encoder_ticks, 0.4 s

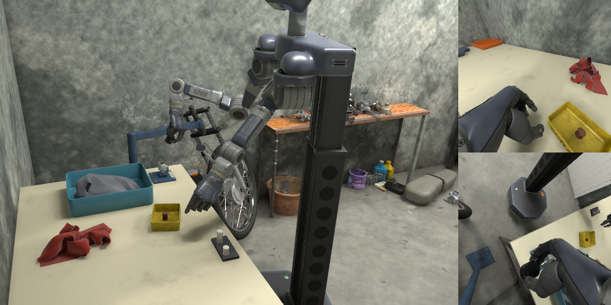R joints 61 42 -54 81 49 -102 -139, 476 -382 927, 50 -22 -84, -55 67 -50, 27, tips 15 26 124, 24 69 125, 6 68 125, -10 43 56, -22 42 51. L joints -90 71 140 109 -32 -8 27, 398 166 878, 50 -16 -85, -30 -95 0, 16, tips 15 -26 124, 15 -69 125, 7 -44 74, -10 -41 66, -21 -39 59. Torso joints 672. Base. Camera 401 1377 1602, -10 -91 -39, -99 10 3
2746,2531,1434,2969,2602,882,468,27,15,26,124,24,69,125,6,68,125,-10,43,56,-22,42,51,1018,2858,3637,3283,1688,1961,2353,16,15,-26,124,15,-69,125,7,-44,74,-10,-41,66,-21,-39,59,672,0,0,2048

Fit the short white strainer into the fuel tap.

2746,2531,1434,2970,2602,881,468,13,18,52,115,22,55,121,6,56,120,-11,42,56,-22,42,51,1101,2948,3715,3292,1733,2078,2324,16,15,-26,124,15,-69,125,7,-44,75,-10,-41,66,-21,-40,59,672,0,0,2048
